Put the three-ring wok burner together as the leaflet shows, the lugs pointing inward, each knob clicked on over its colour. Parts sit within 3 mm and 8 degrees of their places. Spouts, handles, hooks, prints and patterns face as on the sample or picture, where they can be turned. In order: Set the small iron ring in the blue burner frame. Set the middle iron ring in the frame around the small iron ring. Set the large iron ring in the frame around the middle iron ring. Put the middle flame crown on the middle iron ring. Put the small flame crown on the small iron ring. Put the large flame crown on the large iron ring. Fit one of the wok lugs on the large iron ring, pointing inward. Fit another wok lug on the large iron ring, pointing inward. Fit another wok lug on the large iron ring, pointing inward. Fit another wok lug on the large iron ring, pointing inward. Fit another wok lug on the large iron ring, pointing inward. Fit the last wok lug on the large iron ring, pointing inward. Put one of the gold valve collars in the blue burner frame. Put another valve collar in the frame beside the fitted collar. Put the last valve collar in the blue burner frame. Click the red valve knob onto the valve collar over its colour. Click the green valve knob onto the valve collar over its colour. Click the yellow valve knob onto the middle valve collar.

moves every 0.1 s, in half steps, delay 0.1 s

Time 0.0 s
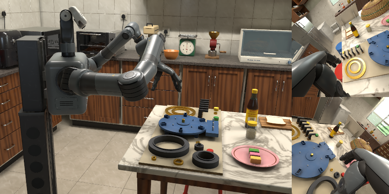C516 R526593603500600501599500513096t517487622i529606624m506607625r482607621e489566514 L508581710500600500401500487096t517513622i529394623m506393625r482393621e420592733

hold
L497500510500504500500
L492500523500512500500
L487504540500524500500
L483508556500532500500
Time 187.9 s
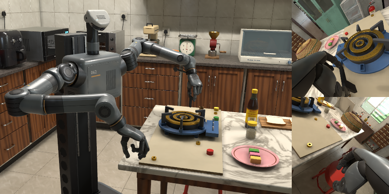C516 R489636516498600500600502506030t517523623i526570625m506570624r487540566e379590533 L572628682500600500468500595032t517486624i526421625m506455564r486457557e493562752

L459502435500546500500e540504488
L468508448500536500500e537498487
L480516468499522502500e528494489
L490516483498512501500
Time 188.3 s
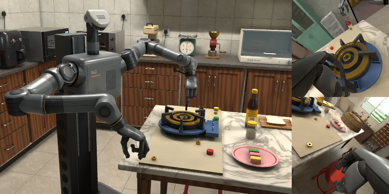C516 R489636516498600500600502506030t517523623i526570625m506570624r487540566e379590533 L563628668500600500501500600031t517486624i526421625m506455564r486457557e501563749

L495512495
hold
hold
L502502501
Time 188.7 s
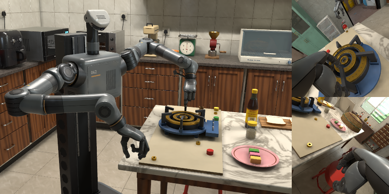C516 R489636516498600500600502506030t517523623i526570625m506570624r487540566e379590533 L562631666500600499507501600031t517486624i526421625m506455564r486457557e504562748

L504508501501500502500
L502512499
L502512499
L500506500
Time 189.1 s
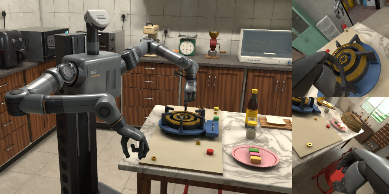C516 R489636516498600500600502506030t517523623i526570625m506570624r487540566e379590533 L562632665498600499507501600031t517486624i526421625m506455564r486457557e505562748

hold
hold
hold
L500506500
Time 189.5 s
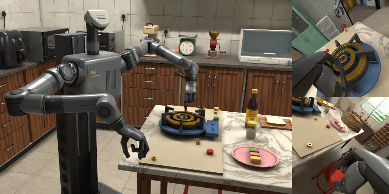C516 R489636516498600500600502506030t517523623i526570625m506570624r487540566e379590533 L562633665499600499507501600031t517486624i526421625m506455564r486457557e505562748

L500512500
L500512500
L500510500
hold
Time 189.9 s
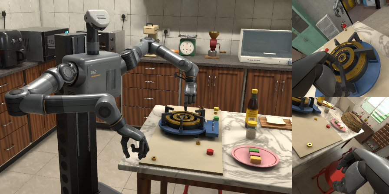C516 R489636516498600500600502506030t517523623i526570625m506570624r487540566e379590533 L562636665498600499507501600031t517486624i526421625m506455564r486457557e506561747

hold
Lt504472494i498527493
L499500502t501490499i499510499
Lt500501500i500499500
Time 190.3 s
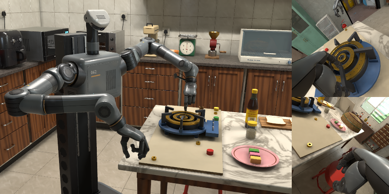C516 R489636516498600500600502506030t517523623i526570625m506570624r487540566e379590533 L562636665499600500507501600032t516486624i526421625m506455564r486457557e506561747

L500500500t501501500i500499500
Lt501502500i500499500
Lt500502500i500499500
L499500502t500506500i500495500m500500502r500501501
